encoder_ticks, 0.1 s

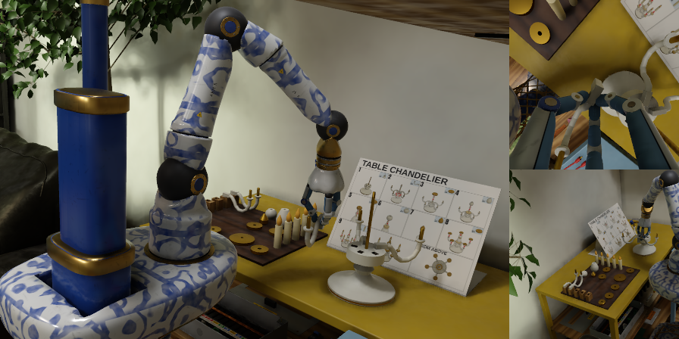R joints -1 11 -38 125 23 44 21, 385 -172 170, 16 8 -98, 27 -96 -4, 8, tips 0 -17 146, 7 6 143, -8 5 143. Torso joints 509. Base. Camera -631 -772 582, 75 62 -25, 65 -76 7
2035,2172,1612,3475,2315,2548,2292,8,0,-17,146,7,6,143,-8,5,143,509,0,0,2048

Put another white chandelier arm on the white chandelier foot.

2103,2210,1581,3439,2334,2570,2274,0,0,4,134,4,-8,138,-6,-7,140,508,0,0,2048
